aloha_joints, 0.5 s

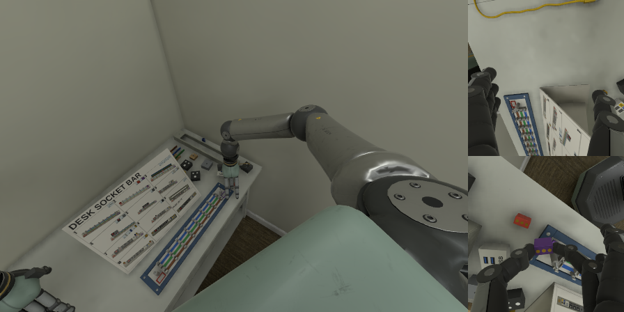R joints 68 35 -100 71 -65 -5 -30, 536 -261 76, -8 4 -100, -90 42 9, 19, tips 0 -22 144, 23 79 145, 0 14 146, -23 79 145. L joints 99 71 -123 117 -66 -8 -32, 401 382 210, -1 -1 -100, 96 26 -1, 126, tips 0 76 145, 23 -74 147, 0 -74 147, -23 -74 147. Torso joints 918. Base. Head -30 50. Camera 122 -38 840, 56 -32 -77, -50 -87 0
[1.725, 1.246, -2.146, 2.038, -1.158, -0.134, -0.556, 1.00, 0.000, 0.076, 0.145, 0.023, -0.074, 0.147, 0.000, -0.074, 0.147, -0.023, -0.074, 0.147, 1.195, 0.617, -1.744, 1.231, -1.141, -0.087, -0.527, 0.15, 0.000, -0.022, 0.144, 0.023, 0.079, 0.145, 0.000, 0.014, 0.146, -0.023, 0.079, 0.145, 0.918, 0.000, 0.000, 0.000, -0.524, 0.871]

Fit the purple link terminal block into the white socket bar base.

[1.725, 1.245, -2.146, 2.037, -1.158, -0.134, -0.556, 1.00, 0.000, 0.076, 0.145, 0.023, -0.074, 0.147, 0.000, -0.074, 0.147, -0.023, -0.074, 0.147, 1.090, 0.622, -1.613, 1.297, -1.129, -0.181, 0.135, 0.04, 0.000, 0.003, 0.133, 0.023, 0.079, 0.145, 0.000, -0.023, 0.123, -0.023, 0.079, 0.145, 0.918, 0.000, 0.000, 0.000, -0.524, 0.871]
